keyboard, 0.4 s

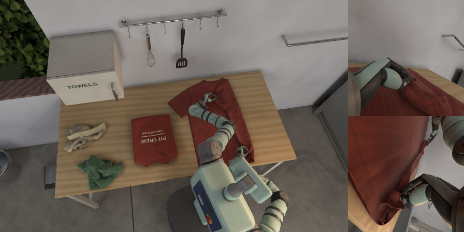R 473 1495 513, 77 63 12, -16 0 99, 0, tips 14 37 103, 17 48 105, 3 44 104. L 303 1482 922, 92 35 15, 6 24 -97, 0, tips 8 -43 100, 18 -43 103, 1 -50 106. Base. Camera 2335, 0 89 46, 100 0 0

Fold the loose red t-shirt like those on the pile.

R> a2 f1 s2 L> a3 f1 s1
